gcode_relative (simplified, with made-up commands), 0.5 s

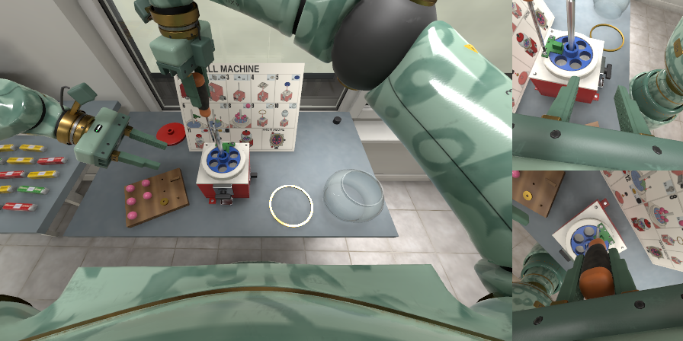R 496 122 311, -1 1 -100, 93 -38 -2, 29. L 389 226 236, -2 -80 -60, -100 2 0, 46. Base. Head 0 60. Camera 157 0 558, 50 0 -86, -1 -100 0

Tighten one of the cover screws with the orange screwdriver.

T1 G91 G1 X2.5 Y-1.8 Z-1.7 A-0.4 B-0.2 C1.2 S19.0
